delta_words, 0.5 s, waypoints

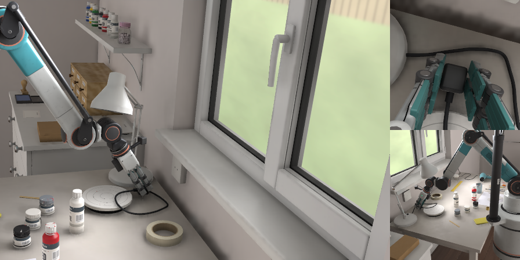R -113 757 1563, 47 85 25, 43 3 -90, 35. Camera 809, 3 33 95, 100 -9 0

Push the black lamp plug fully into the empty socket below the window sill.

R right 12 up 10 near 6 tipnear 8 ccw 14 tipright 10 close 11
